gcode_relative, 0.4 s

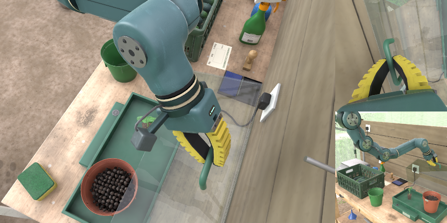R 603 -201 335, 59 -20 -78, -80 0 -60, 9. Camera 566 -347 733, -16 44 -89, 92 39 3

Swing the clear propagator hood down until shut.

G91 G1 X-90.0 Y-0.7 Z6.0 A0.0 B-3.8 C0.2 S8.5
